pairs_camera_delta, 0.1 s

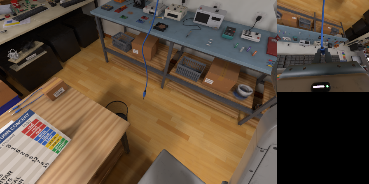R 72 -360 371, 7 -15 99, -99 -9 6, 13. Base. Head 42 53. Camera 1611, 0 -60 -80

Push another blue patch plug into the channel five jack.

position x=+0 y=+0 z=+1 rotation rx=-0.1 ry=+0.0 rz=+0.0 grip=-12 | base forward=-5 left=+0 turn_left=+0.2
